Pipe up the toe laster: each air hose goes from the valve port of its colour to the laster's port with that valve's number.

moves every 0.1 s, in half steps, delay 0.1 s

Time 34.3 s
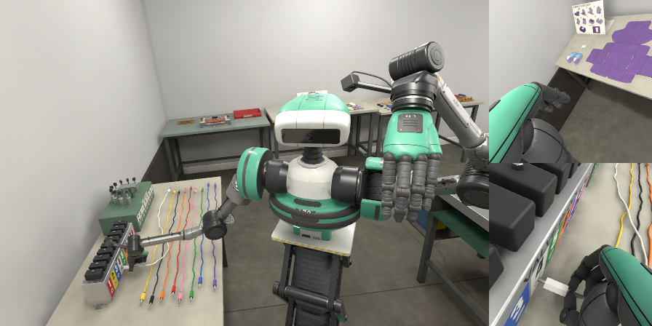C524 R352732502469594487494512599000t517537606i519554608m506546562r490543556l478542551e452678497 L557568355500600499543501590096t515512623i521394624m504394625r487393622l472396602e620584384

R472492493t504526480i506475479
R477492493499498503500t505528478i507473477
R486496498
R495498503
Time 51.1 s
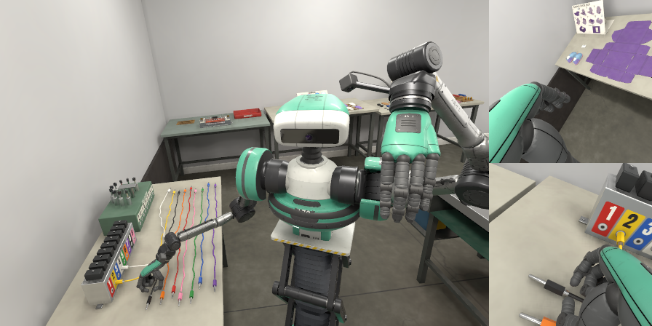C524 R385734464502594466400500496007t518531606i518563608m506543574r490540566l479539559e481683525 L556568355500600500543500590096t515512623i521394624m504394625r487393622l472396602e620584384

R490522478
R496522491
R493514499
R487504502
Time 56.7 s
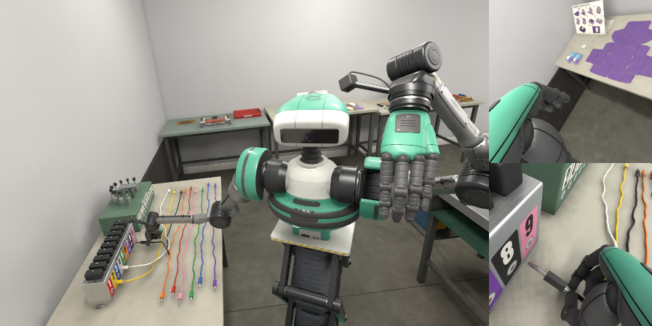C524 R358735545470594486493512599000t517541606i519555608m506545563r490543556l478542551e459678514 L555568355500600500543500590096t515512623i521394624m504394625r487393622l472396602e621584384

Rt504522484i505478484m500501499r500501499l500500499
Rt504518488i504482488m500501498r500501498l500501498
Rt503515491i503485491
R498496492t503514492i503486492l500501500
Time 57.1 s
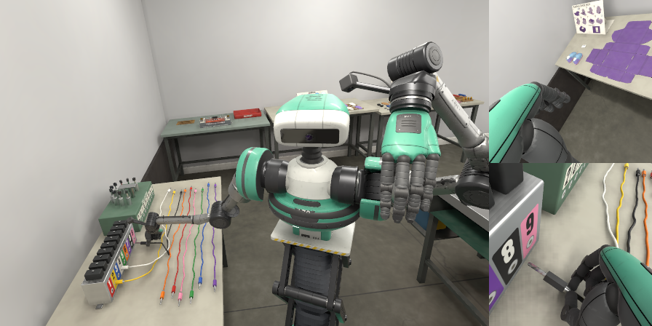C524 R358735545470594486493512599000t517540606i519555608m506546561r490544554l478543549e459678514 L556568355500600500543500590096t515512623i521394624m504394625r487393622l472396602e621584384

R499490483m500499501r500500501l500499501e502502504
R496490482
R496492487t503516490i504484490l501499501
R496494491t502514491i503486491
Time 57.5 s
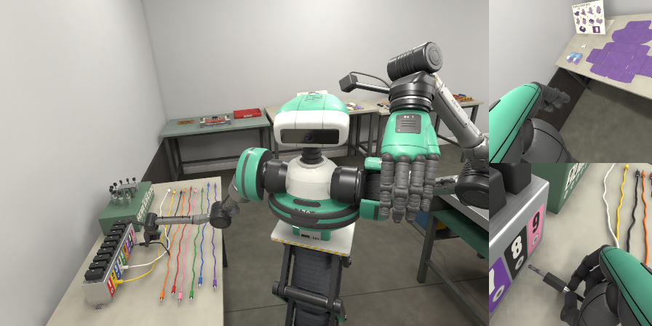C524 R357733542470594487493512599000t517540607i519555609m506545562r490544555l478542550e459679514 L556568355500600500543500590096t515512623i521394624m504394625r487393622l472396602e620584384

hold
hold
hold
R500492500
R499484498
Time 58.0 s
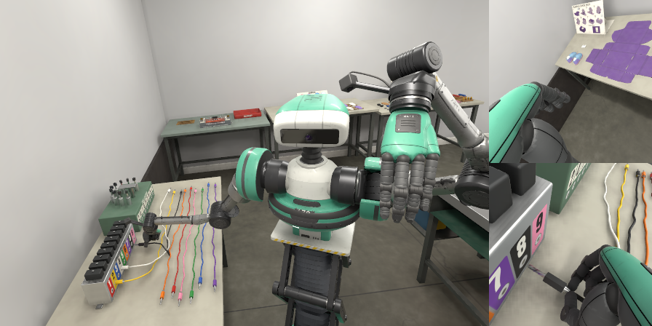C524 R357733541470594486493512599000t517540607i519555609m506545562r490544555l478542550e459679514 L556568355500600500543500590096t515512623i521394624m504394625r487393622l472396602e620584384

R501486497
hold
hold
hold
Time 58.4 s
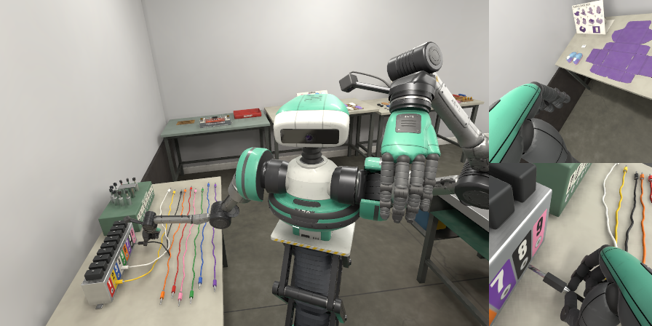C524 R357731541470594486493512599000t517540606i519555609m506545562r490544555l478542550e459679514 L556568355500600500543500590096t515512623i521394624m504394625r487393622l472396602e620584384

R496500500
R494500501
R491500500
R489500501
R489502505
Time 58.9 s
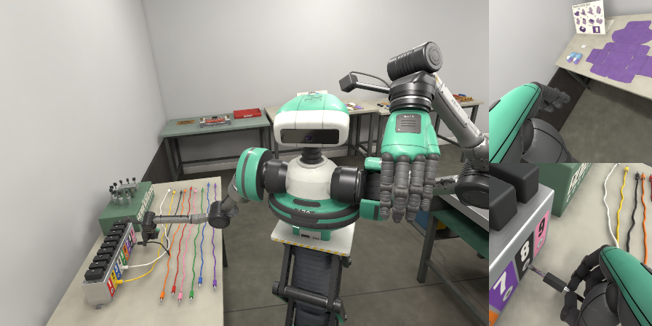C524 R356731541470594486493512599000t517540606i519555609m506545562r490544555l478542550e457677514 L556568355500600500543500590096t515512623i521394624m504394625r487393622l472396602e620584384

R492504511
R493506512
R493506512
R495504509t503517488i504483488m500500501
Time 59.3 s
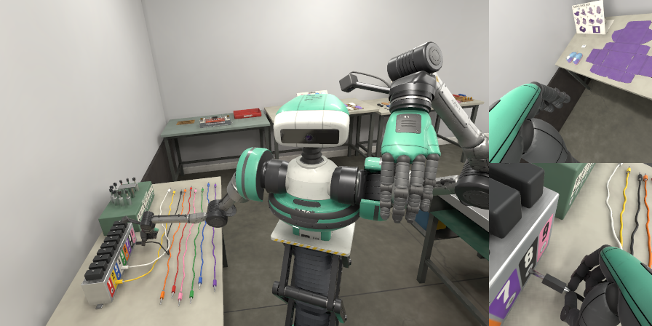C524 R354732543470594486493512599000t517540607i519555609m506545562r490544555l478542550e455676514 L556568355500600500543500590096t515512623i521394624m504394625r487393622l472396602e620584384

Rt504520486i505481486
Rt504522484i505479484
Rt505525481i506477481
R498500501t506528477i507474477
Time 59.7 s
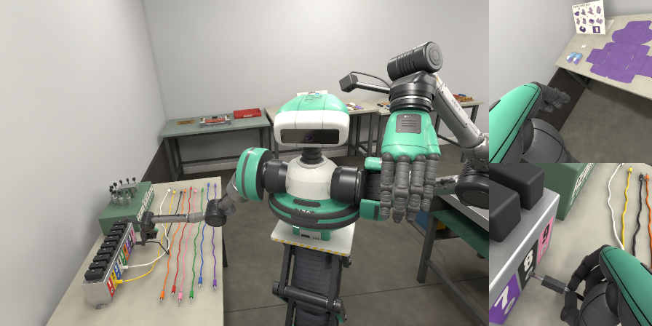C524 R353732544470594486493512599000t517540606i519555608m506545563r490544555l478542550e455676514 L556568355500600500543500590096t515512623i521394624m504394625r487393622l472396602e620584384

R487500500
R475498499
R469494495
R468494493
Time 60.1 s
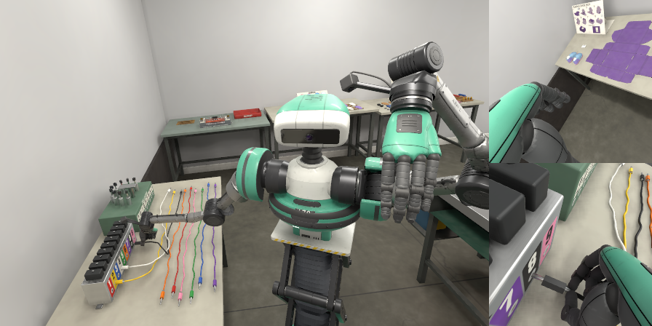C524 R351733544470594486493512599000t517541606i519555608m506545563r490544555l478542550e451673513 L556568355500600500543500590096t515512623i521394624m504394625r487393622l472396602e620584384

R465490492
R465490492
R471492494
R476492496
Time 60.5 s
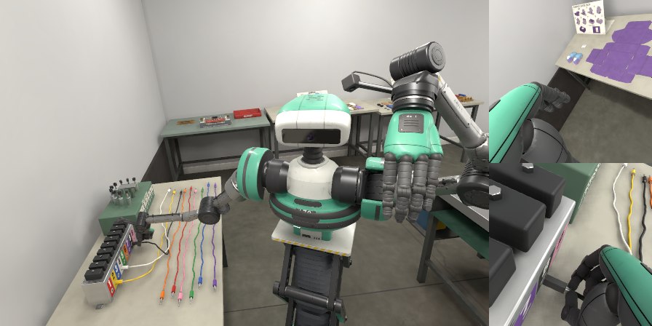C524 R348732543471595486494512599000t516541606i518556608m506545563r490544555l478542550e447670512 L556568355500600500543500590096t515512623i521394624m504394625r487393622l472396602e620584384

R484494499
R491500504
R498502505
R502502504
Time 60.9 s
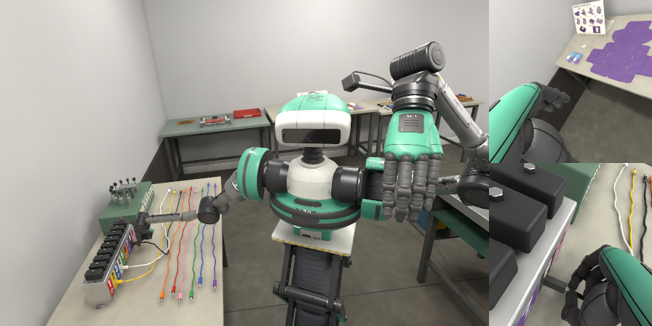C524 R348732543469594486493512599000t517541606i518556608m506545563r490544555l478542550e448671512 L556568355500600500543500590096t515512623i521394624m504394625r487393622l472396602e621584384

R502502504
hold
hold
Rt505524480i506476480m500500501r500499501l500500501
Rt503512491i503486490m500499505r500500503
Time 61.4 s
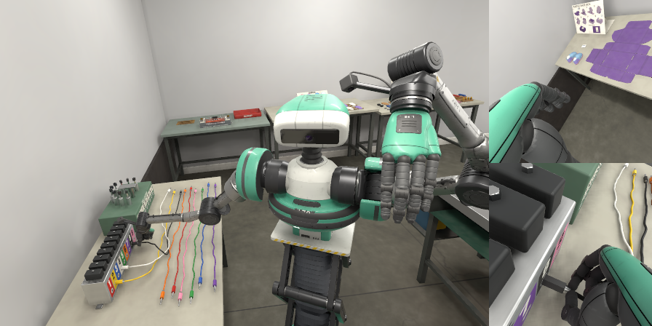C524 R348732543469594486493512599000t517541606i519556608m506545563r490543556l478542551e449672513 L556568355500600500543500590096t515512623i521394624m504394625r487393622l472396602e620584384

Rt501497499i500501498m500498508r500498508l501498505
Rt501490501i499507499m500499506r500498506l501497508
Rt501490502i499509500
Rt500491501i499507501m500500502r500500502
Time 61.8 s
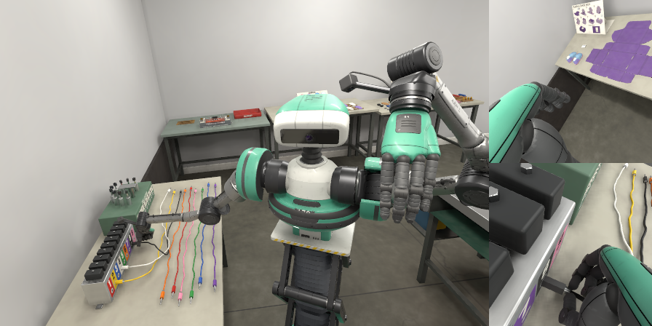C524 R348733544470594486493512599004t518533607i518561607m507543570r490541563l479539558e449671513 L556568355500600500543500590096t515512623i521394624m504394625r487393622l472396602e620584384

Rt500497500i500502501m500500502r500500502
Rt500501499m500500504r500500502l500500501
R503488496i500499500
R508468494r500499501
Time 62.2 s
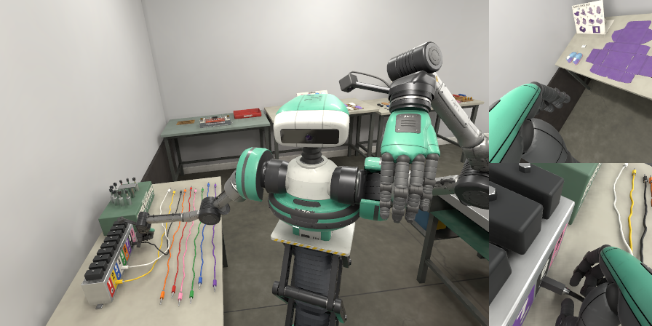C524 R349732543470594486493512599008t518530607i518563608m507543574r490541565l478539560e449672513 L555568355500600500543500590096t515512623i521394624m504394625r487393622l472396602e620584384

R516454488500490500500r500499501
R524448475501474502500
R530452461502460504500r500500501
R537460451502452504500
